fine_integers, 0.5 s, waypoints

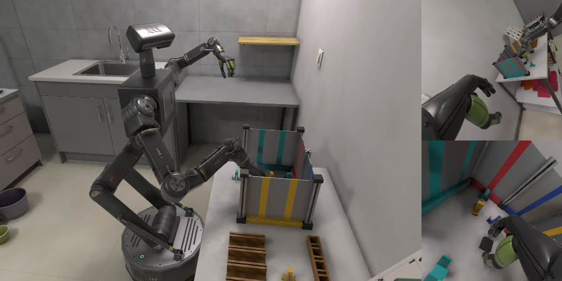R 505 -170 31, 0 0 -100, 100 -2 0, 44, tips 15 18 124, 24 76 125, 6 77 125, -10 41 66, -21 39 59. L 341 425 337, 22 -26 -94, -60 72 -35, 44, tips 15 -17 124, 23 -76 125, 6 -76 125, -10 -40 66, -21 -39 60. Base. Camera 427 -1115 793, -10 86 -50, 99 12 0
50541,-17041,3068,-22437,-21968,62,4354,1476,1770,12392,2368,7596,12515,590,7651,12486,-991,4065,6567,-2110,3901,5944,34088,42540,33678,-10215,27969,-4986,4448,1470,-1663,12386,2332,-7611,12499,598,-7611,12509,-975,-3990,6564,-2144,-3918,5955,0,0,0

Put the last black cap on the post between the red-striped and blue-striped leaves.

50489,-17081,1784,-22253,-22163,60,3109,1485,2369,12393,2366,6833,12514,587,6888,12484,-994,4065,6553,-2145,3911,5893,34094,42553,33663,-10222,27975,-4986,4483,1486,-1632,12394,2330,-7608,12476,601,-7604,12513,-976,-3988,6519,-2128,-3918,5958,-16,-25,1
